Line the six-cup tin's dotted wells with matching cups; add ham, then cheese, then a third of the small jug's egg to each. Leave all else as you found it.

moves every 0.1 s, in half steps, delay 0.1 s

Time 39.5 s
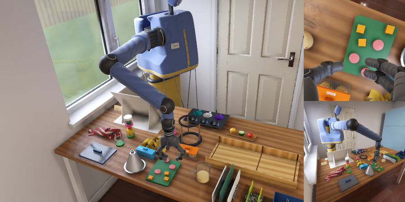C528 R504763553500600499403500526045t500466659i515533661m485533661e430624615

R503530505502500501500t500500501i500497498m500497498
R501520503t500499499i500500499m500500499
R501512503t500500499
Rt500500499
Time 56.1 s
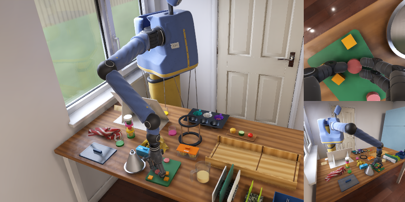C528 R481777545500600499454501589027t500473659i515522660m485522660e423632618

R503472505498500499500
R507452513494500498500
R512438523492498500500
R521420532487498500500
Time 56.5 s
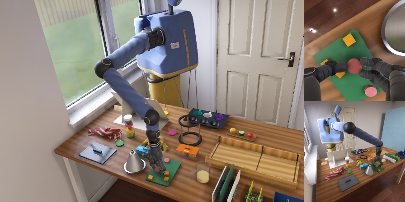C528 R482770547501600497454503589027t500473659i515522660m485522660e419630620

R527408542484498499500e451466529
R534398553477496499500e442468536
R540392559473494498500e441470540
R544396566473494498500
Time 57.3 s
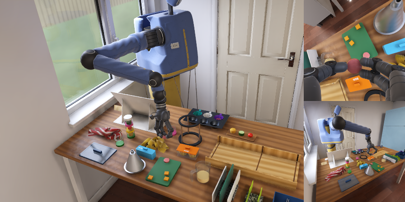C528 R501727573506592460448537577026t500473659i515522660m485522660e397618635

R568460590492492498500e522486484
R575478597496490499500e535484475
R577492602501488498500e546490468
R582494601503488497500e556492463
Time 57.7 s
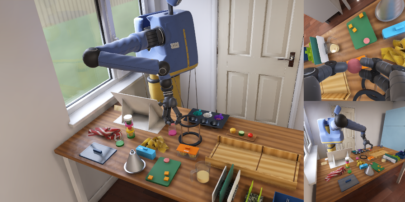C528 R515722590510589456444541572026t500473659i515522660m485522660e403615631

R585498602505488497500e570484457
R589502597505488497500e581486454
R595498593506488495500e590488455
R599496585506488495500e600488456
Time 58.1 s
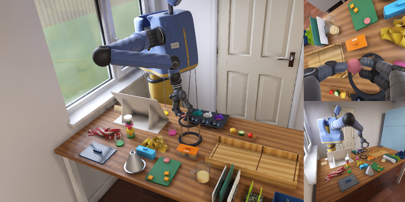C528 R537721614517590460438541567026t500473659i515522660m485522660e426610618

R603498580506488495500e603490459
R606498577506488494500e608496465
R605500573506488494500e608498471
R598508575506490495500e611504474
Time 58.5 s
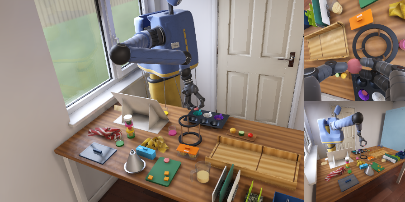C528 R557721628523591464435541563026t500473659i515522660m485522660e447608610

R587518577509490499500e611514480
R573532582511490504500e605522485
R559544586514490509500e598526489
R541558588517492512500e596538494
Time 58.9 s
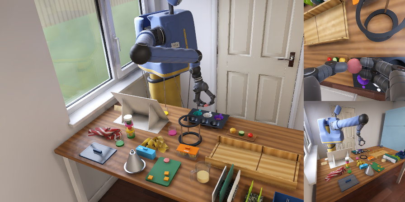C528 R575728645524593472429536561026t500473659i515522660m485522660e475608605

R528570591519494514500
R519578592520494517500
R516582591519494519500
R512582583517494518500e575568507
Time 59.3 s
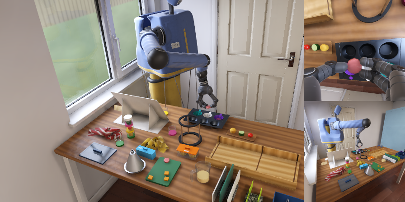C528 R581744665513598487423519561026t500473659i515522660m485522660e499618605

R511580573516494516500e560568510
R509570557513496512500e543562509
R505560544510498509500e529558509
R504548526e515544507
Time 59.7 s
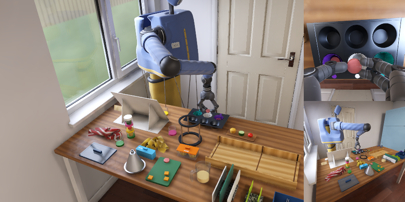C528 R583763680501600498420502560026t500473659i515522660m485522660e517636608

R502538515504500501500
R501524509
R501516504
R502504501
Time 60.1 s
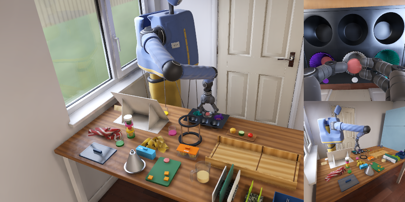C528 R583769682500600500420500560026t500473659i515522660m485522660e518641609

hold
hold
hold
Rt500501500m500499500
R501496503t500499500i500499500m500499500
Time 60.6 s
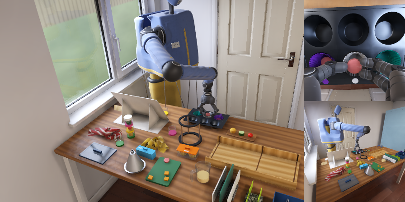C528 R583770682501600500420501560027t500473659i515522660m485522660e518641609

R501494503t500498500i500502500m500502500
R499494504t500497500i500503500m500503500
R499494504t500496500i500505500m500505500
R501492503t500493500i500510500m500510500
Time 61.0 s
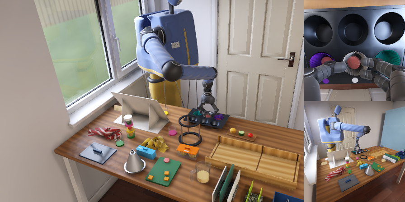C528 R583769682501600500420501560031t500470659i515524660m485524660e518641609

R503484499t500495500
R499476496498500499500t500498500
R497462484495502496500
R496448474494504494500
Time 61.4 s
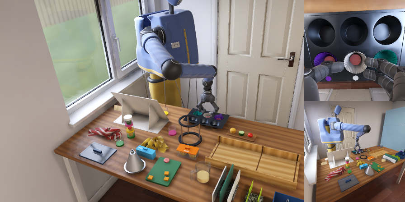C528 R583764680502600498420503560045t500465659i515533660m485533660e516637608

R494434460490506491500e452444485
R492422445487508488500e440436485
R490414432486510485500e420432488
R487410421483512482500e407432490
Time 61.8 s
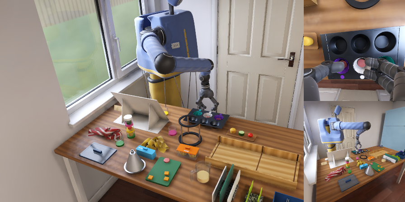C528 R582750670510599491424513563045t500465659i515533660m485533660e508627606

R485412416481512479500e395440494
R483416415481512481500
R472428416484514484500
R461436418485516487500
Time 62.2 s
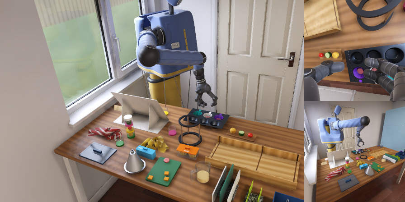C528 R577730648523594475435534568045t500465659i515533660m485533660e481611605

R445452422488518490500e379480512
R432464424490518493500e377488518
R418478428492520498500e369500522
R406488431496522501500e370510528
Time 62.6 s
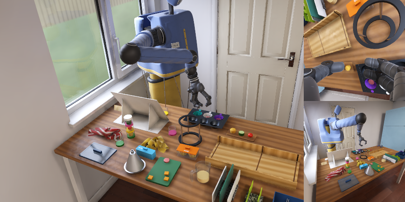C528 R564722632525591466445542572045t500465659i515533660m485533660e461607607

R401496429497522501500e369512537
R399498428497522501500
R399496428497524501500
R401498427497524501500e386520550
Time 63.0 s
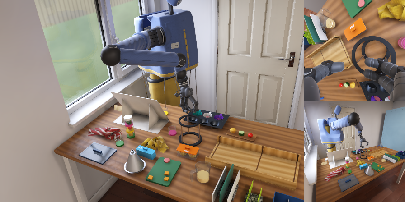C528 R542721616519590461458543580045t500465659i515533660m485533660e433609615

R406506425501524503500e398520550
R413514424506524502500e412524548
R419528424510522503500e431526539
R425542424513520504500e451524529
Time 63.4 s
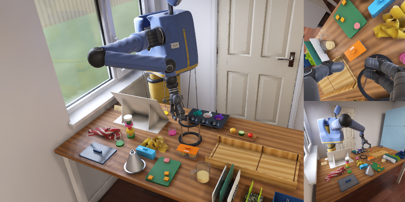C528 R519725596510592463474538589045t500465659i515533660m485533660e408615627

R433556427520520504500e471520518
R441570429524518503500
R448576431527516502500
R455582436529514503500
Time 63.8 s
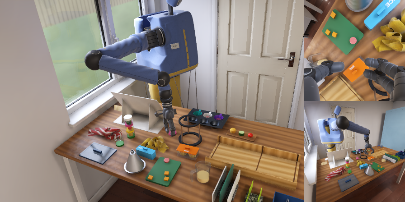C528 R505741580503598480486520597045t500465659i515533660m485533660e406620628

R460584446526512504500e540522473
R469578457520510502500
R478568470514506502500
R483560482508504502500
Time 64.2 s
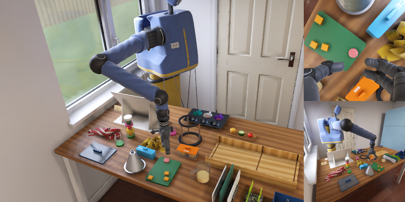C528 R497760570500600498493502600045t500465659i515533660m485533660e414625623

R492544491504504501500
R496532499
R499522502
R501512503
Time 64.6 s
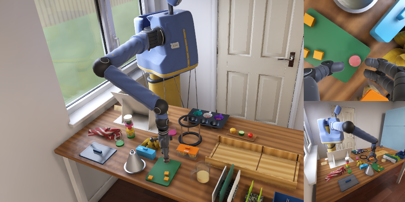C528 R495768569500600500495500600045t500465659i515533660m485533660e417629621

R503504503
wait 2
R499496502
hold
R501502503
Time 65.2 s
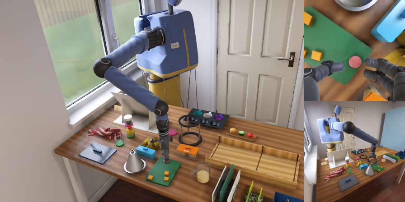C528 R495769568500600499495501600045t500465659i515533660m485533660e417629621

R501510503
R502518501e515506492
R502524501
R501522503
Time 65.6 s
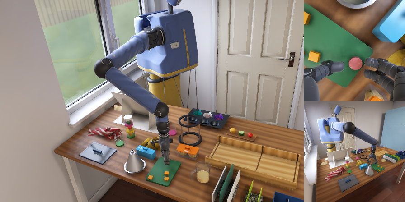C528 R496774568500600499495501600045t500465659i515533660m485533660e420630620

R499514504
R499504502
R501498503
hold
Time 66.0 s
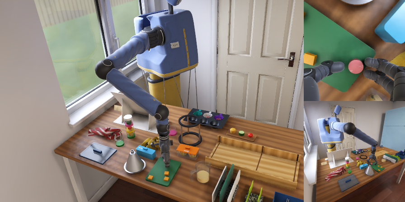C528 R496776568500600499495501600045t500465659i515533660m485533660e420631620

hold
Rt500502500i500495500m500495500
Rt500510500i500488500m500488500
Ri500488500m500488500
Rt500512500i500488500m500487500
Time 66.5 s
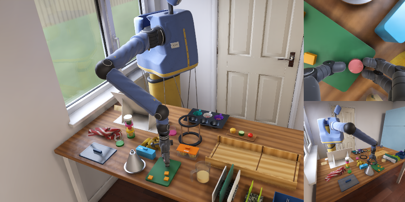C528 R496776568500600499495501600032t500471659i515526661m485526661e420631620

Rt500505500i500489500m500489500
Rt500498498i500499498m500499498
hold
hold
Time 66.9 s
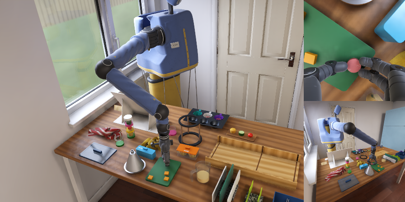C528 R496776568500600499495501600027t500472659i515521660m485521660e420631620

Rt500504499i500497499m500497499
Ri500497500
R501494503
R501484504
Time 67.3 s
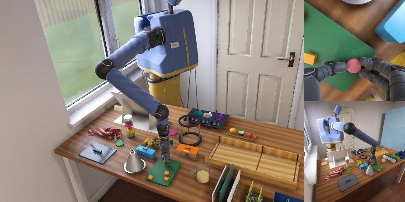C528 R496776568500600499495501600026t500472659i515521660m485521660e420631620

R502472507498500499500
R506452514494498498500
R511436526492498500500
R518416537486498498500
